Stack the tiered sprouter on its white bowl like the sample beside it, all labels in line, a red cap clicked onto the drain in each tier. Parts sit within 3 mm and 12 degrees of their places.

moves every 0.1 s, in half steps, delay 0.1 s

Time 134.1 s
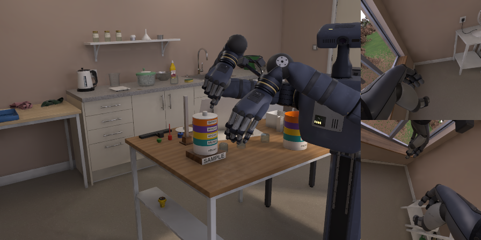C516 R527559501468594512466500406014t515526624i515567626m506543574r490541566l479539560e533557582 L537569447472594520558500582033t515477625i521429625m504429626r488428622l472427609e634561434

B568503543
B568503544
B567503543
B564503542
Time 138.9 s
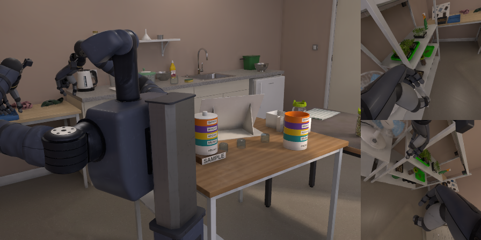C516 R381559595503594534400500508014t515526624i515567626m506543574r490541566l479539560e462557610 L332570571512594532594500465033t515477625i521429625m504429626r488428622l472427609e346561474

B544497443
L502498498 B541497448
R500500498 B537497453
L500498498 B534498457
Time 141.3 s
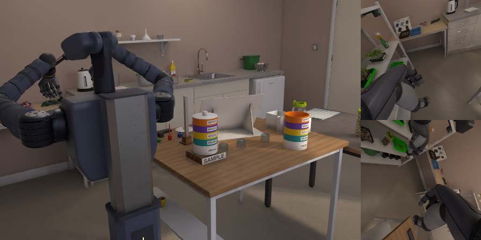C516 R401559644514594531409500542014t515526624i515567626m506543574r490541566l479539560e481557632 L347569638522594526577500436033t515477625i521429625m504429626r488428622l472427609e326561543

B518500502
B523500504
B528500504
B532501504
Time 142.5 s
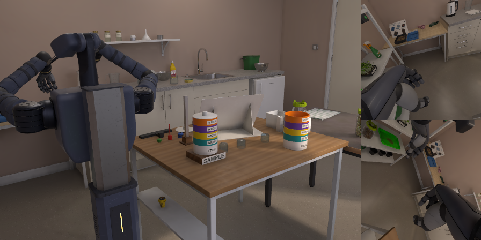C516 R377559689515594531410500544014t515526624i515567626m506543574r490541566l479539560e457557674 L323569684523594526575500434033t515477625i521429625m504429626r488428622l472427609e300561589

B565501493
B567501493
B568501492
B569500491
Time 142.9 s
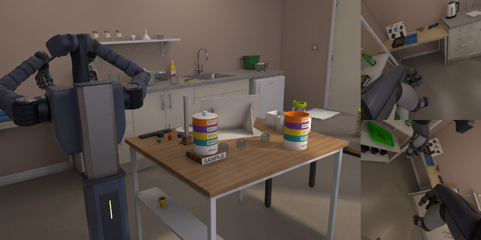C516 R364559714516594531411500546014t515526624i515567626m506543574r490541566l479539560e444557698 L309569710523594525574500433033t515477625i521429625m504429626r488428622l472427609e285561615

B571500491
B572500492
B573500493
B573500492
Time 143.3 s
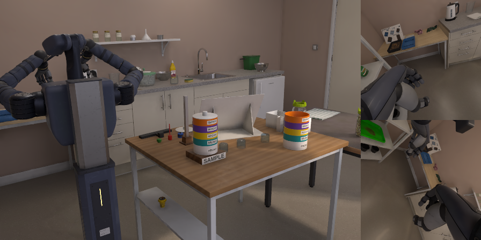C516 R352559741516594530412500548014t515526624i515567626m506543574r490541566l479539560e431557724 L297569739524594525572500431033t515477625i521429625m504429626r488428622l472427609e270561645

B572500493
B571500492
B571500492
B570500493
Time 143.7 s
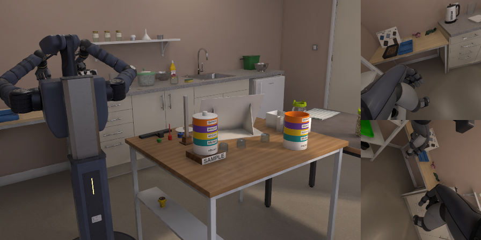C516 R339559769517594530413500549014t515526624i515567626m506543574r490541566l479539560e418557750 L285569767524594524571500430033t515477625i521429625m504429626r488428622l472427609e256561674

B568500493
B565500493
B563500493
B561500494
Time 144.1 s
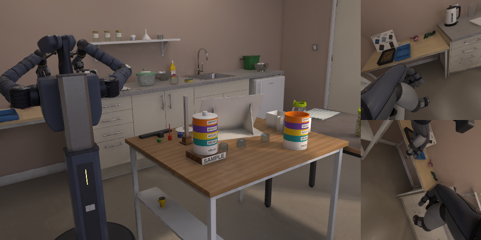C516 R328559795518594529414500551014t515526624i515567626m506543574r490541566l479539560e407557774 L274570794525594524570500428033t515477625i521429625m504429626r488428622l472427609e244561702

B558500494
B555500494
B551500495
B548500495
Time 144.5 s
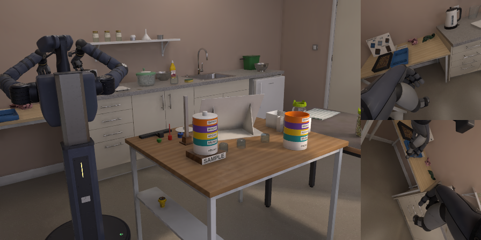C516 R320559817518594529415500552014t515526624i515567626m506543574r490541566l479539560e398557795 L265570817525594523569500427033t515477625i521429625m504429626r488428622l472427609e233561725

B544500496
B539500496
B535500496
B531500497
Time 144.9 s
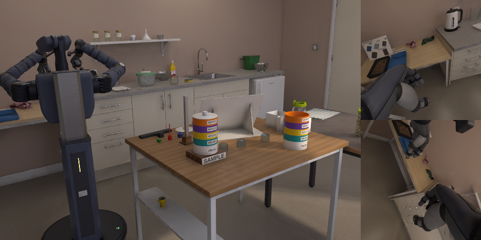C516 R313559833518594529415500553014t515526624i515567626m506543574r490541566l479539560e392557810 L259570834525594523568500427033t515477625i521429625m504429626r488428622l472427609e226561742

B526500497
B521500498
B516500499
B511500500
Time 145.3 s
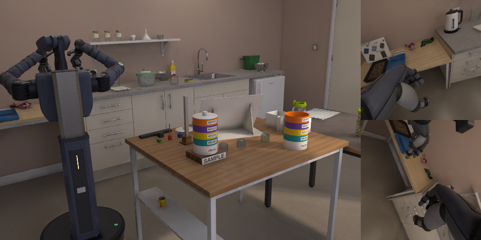C516 R310559842519594529416500554014t515526624i515567626m506543574r490541566l479539560e389557818 L256570843525594523567500426033t515477625i521429625m504429626r488428622l472427609e222561751

B506500500
hold
B502500498
B506500494
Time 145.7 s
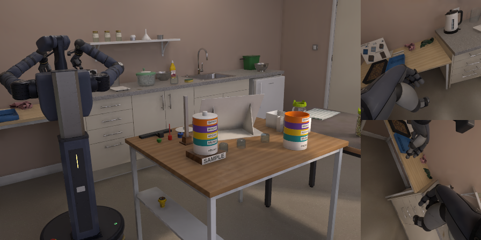C516 R311559843519594529416500554014t515526624i515567626m506543574r490541566l479539560e388557819 L256569845525594523567500426033t515477625i521429625m504429626r488428622l472427609e222561753

B510500489
B513500484
B516500479
L502500502 B519499474
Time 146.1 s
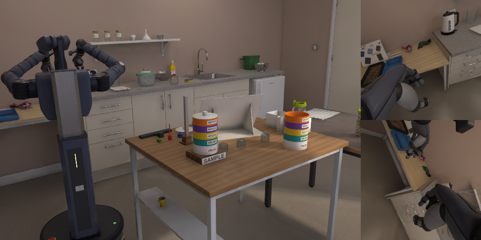C516 R314559849520594528418500558014t515526624i515567626m506543574r490541566l479539560e391557822 L260569853526594522564500423033t515477625i521429625m504429626r488428622l472427609e222561763

B523499470
B526499467
R502502504 B529499464
L500502502 B532499459
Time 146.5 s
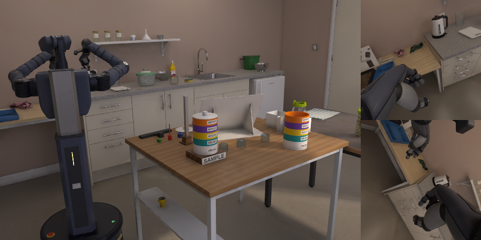C516 R325559860523594526425500566014t515526624i515567626m506543574r490541566l479539560e399557826 L271569869528594519556500417033t515477625i521429625m504429626r488428622l472427609e225561784

B535498455
B538498451
B541498449
B544498446
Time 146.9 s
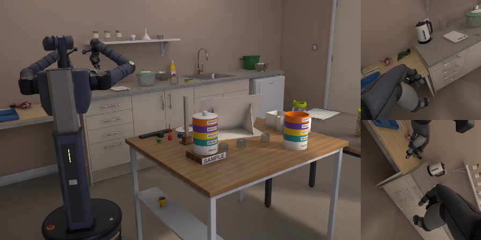C516 R343559874526594522435500576014t515526624i515567626m506543574r490541566l479539560e411557830 L291569891531594515543500410033t515477625i521429625m504429626r488428622l472427609e232561813

B546497442
R502500500 L502500502 B549497439
B551497437
B553497434
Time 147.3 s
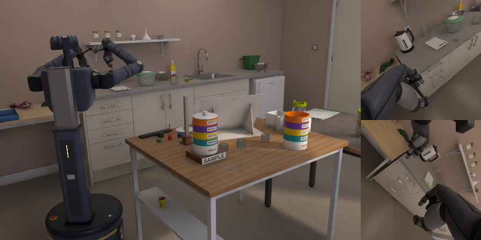C516 R367559889530594517450500586014t515526624i515567626m506543574r490541566l479539560e426557833 L319569916533594509526500403033t515477625i521429625m504429626r488428622l472427609e248561850

B555496430
B557496428
B559496426
B561495424
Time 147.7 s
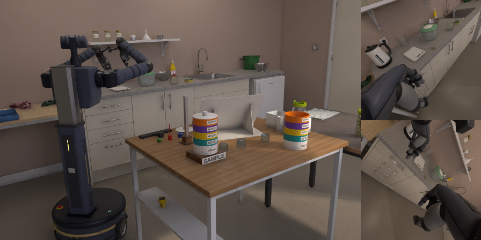C516 R400559901533594510470500595014t515526624i515567626m506543574r490541566l479539560e445557833 L359569937534594501504500400033t515477625i521429625m504429626r488428622l472427609e275561888

B563495422
L504500498 B564495422
B565495420
R502500498 B566494417
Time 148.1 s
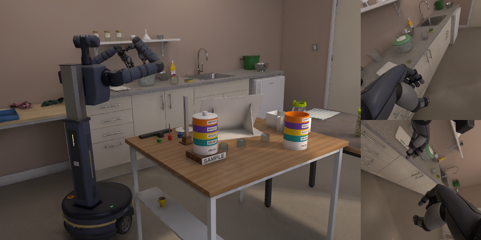C516 R438559905534594502494500600014t515526624i515567626m506543574r490541566l479539560e465557828 L407569950534594493480500402033t515477625i521429625m504429626r488428622l472427609e313561923

B567494416
B568494416
B569494416
B569494414
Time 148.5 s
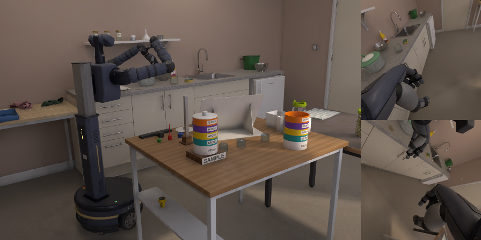C516 R479559899534594493520500598014t515526624i515567626m506543574r490541566l479539560e485557818 L460569950531594485455500410033t515477625i521429625m504429626r488428622l472427609e363561948

B569494414
B569494414
B569494414
B569494414
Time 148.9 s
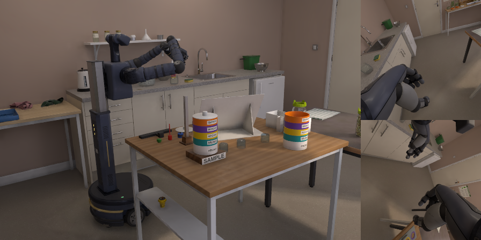C516 R517559882531594484545500589014t515526624i515567626m506543574r490541566l479539560e502557802 L513569937526594477433500425033t515477625i521429625m504429626r488428622l472427609e418561960

B569493414
B568493415
B567494418
B566494421
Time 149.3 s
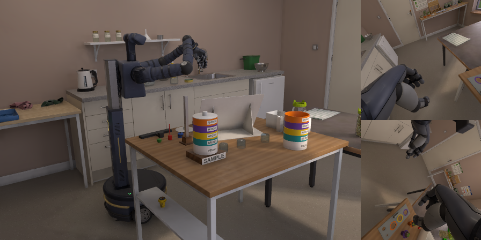C516 R549559856525594477567500574014t515526624i515567626m506543574r490541566l479539560e513557783 L560570910518594471416500446033t515477625i521429625m504429626r488428622l472427609e474561958

B565494420
B564494422
B563495425
B562495428
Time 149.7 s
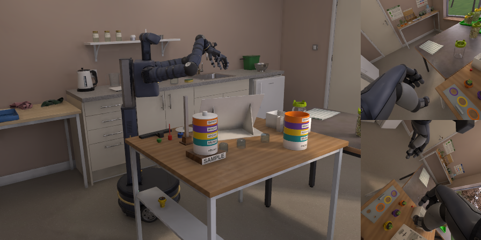C516 R572559824519594471583500555014t515526624i515567626m506543574r490541566l479539560e519557762 L596569874511594467405500468033t515477625i521429625m504429626r488428622l472427609e525561941

B560495429
B558496432
B556496435
B554496437
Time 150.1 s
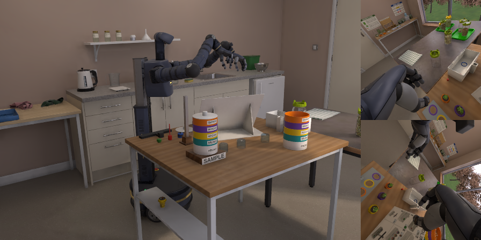C516 R585559796513594468592500538014t515526624i515567626m506543574r490541566l479539560e521557747 L618570840504594466401500487033t515477625i521429625m504429626r488428622l472427609e557561923

R498498500 B551497439
B549497443
L498498502 B547497445
B545498449
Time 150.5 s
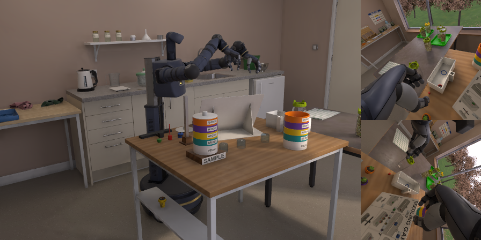C516 R592559761505594466599500516014t515526624i515567626m506543574r490541566l479539560e518557726 L633569797497594466400500510033t515477625i521429625m504429626r488428622l472427609e597561887

B542498453
B539498454
B536499458
B533499463
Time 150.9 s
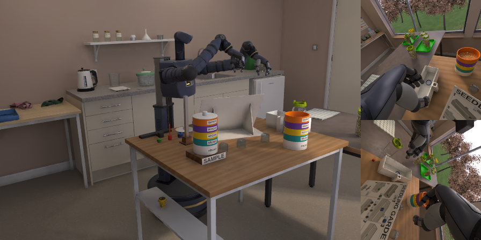C516 R592559737500594466600500501014t515526624i515567626m506543574r490541566l479539560e514557714 L639570766491594467403500525033t515477625i521429625m504429626r488428622l472427609e616561861

L498498504 B531499465
R500500504 B528499468
R500500502 B525500473
B521500477
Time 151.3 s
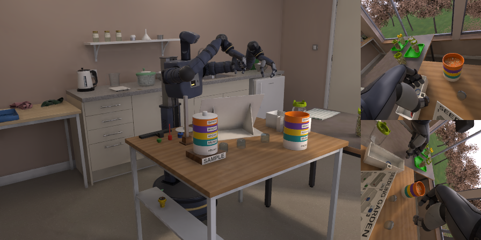C516 R591559720497594466600500491014t515526624i515567626m506543574r490541566l479539560e511557706 L640570744488594468406500535033t515477625i521429625m504429626r488428622l472427609e628561841

B518500479
B515500481
R500498502 L500498502 B512500485
L500500502 B508500489
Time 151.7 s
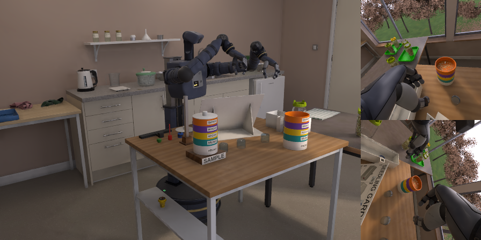C516 R590559712495594466599500485014t515526624i515567626m506543574r490541566l479539560e509557701 L640569733486594469408500540033t515477625i521429625m504429626r488428622l472427609e633561830

B504500492
hold
hold
hold
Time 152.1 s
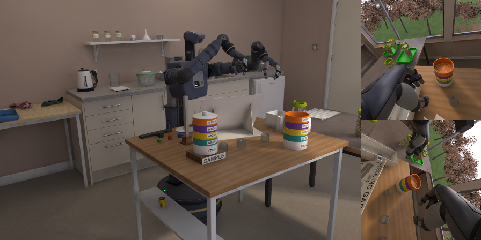C516 R589559710495594466599500484014t515526624i515567626m506543574r490541566l479539560e508557701 L640569731486594469409500541033t515477625i521429625m504429626r488428622l472427609e634561828

hold
hold
hold
hold
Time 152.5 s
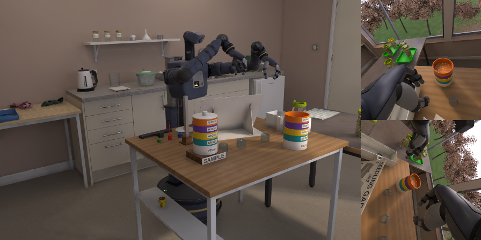C516 R589559710494594466599500484014t515526624i515567626m506543574r490541566l479539560e508557701 L640570731486594469409500541033t515477625i521429625m504429626r488428622l472427609e634561828

hold
B500500497
B500500490
B500500479
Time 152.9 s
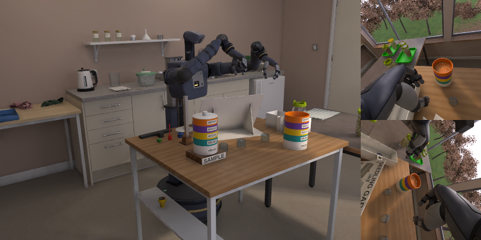C516 R588559709494594466599500483014t515526624i515567626m506543574r490541566l479539560e506557701 L638569729485594469409500542033t515477625i521429625m504429626r488428622l472427609e634561827

B500500467
R496500496 L496500496 B500500457
B500500448
R496500498 L496500498 B500500441
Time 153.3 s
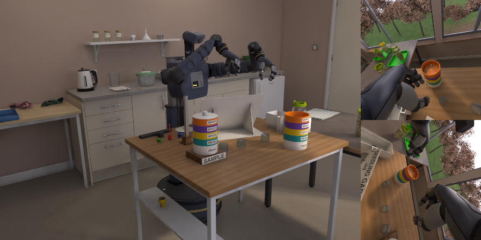C516 R572559700490594467596500471014t515526624i515567626m506543574r490541566l479539560e490557702 L625570714482594471415500553033t515477625i521429625m504429626r488428622l472427609e632561811

B500500434
L498498500 B500500429
B500500424
B499500421
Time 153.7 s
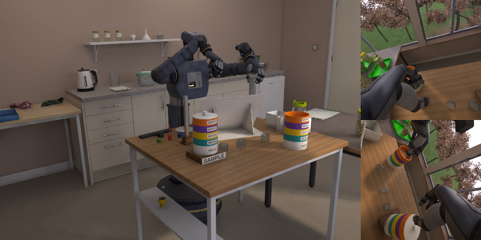C516 R542559690483594470588500452014t515526624i515567626m506543574r490541566l479539560e463557709 L597570693476594475428500570033t515477625i521429625m504429626r488428622l472427609e625561786

L498500500 B499500420
R498498502 B500500420
B500500422
B500500425
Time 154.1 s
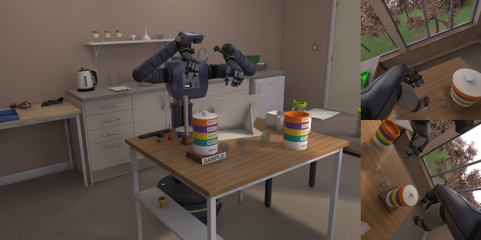C516 R507559687477594475574500432014t515526624i515567626m506543574r490541566l479539560e435557724 L561570676471594482447500585033t515477625i521429625m504429626r488428622l472427609e610561760

B499500430
L500498502 B499500435
B500500443
L502498502 B500500451
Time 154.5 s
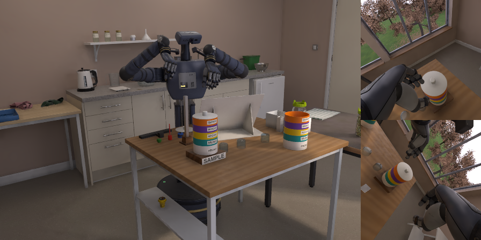C516 R478559690472594480559500419014t515526624i515567626m506543574r490541566l479539560e415557741 L529569669468594488464500593033t515477625i521429625m504429626r488428622l472427609e594561742

R504500500 B500500461
L506500500 B500500471
B500500482
R504500500 B499500492
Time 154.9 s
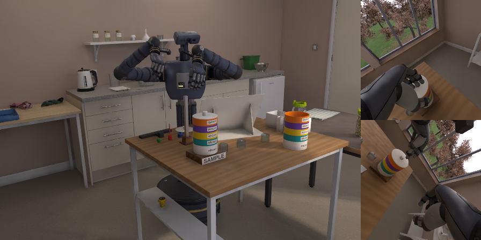C516 R465559694471594483551500414014t515526624i515567626m506543574r490541566l479539560e407557750 L514569668467594491473500596033t515477625i521429625m504429626r488428622l472427609e585561735

L504500502
R504500500
hold
hold
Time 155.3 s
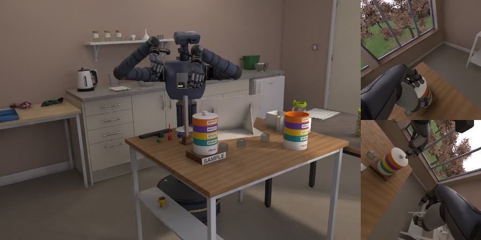C516 R466559694470594483551500414014t515526624i515567626m506543574r490541566l479539560e407557750 L514569668467594491474500596033t515477625i521429625m504429626r488428622l472427609e585561735

hold
hold
hold
Lt500501500i500498501
Lt499507501i499491502m500506497r500504498
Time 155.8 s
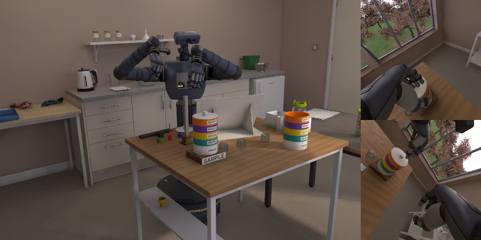C516 R466559694470594483551500414014t515526624i515567626m506543574r490541566l479539560e407557750 L514570668467594491473500596033t515477625i521429626m504429626r488428622l472427609e585561735

Lt499519502i497479502m501519480r501520487l503512497
Lt500527500i495475499m502526462r502528470l506528483
Lt500527497i495477496m502517457r502525457l507533461
Lr502510462l503519461
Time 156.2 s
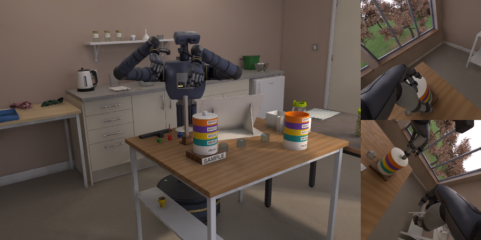C516 R466559694470594483551500414014t515526624i515567626m506543574r490541566l479539560e407557750 L514570668467594491473500596061t515504625i516401626m506456587r490458589l478457589e585561735

Lt500508498m500501491r501502481l501505474
Lm500500497r500500495
Lm500500498r500500498
Ri500501500 Lr500500498l501500498
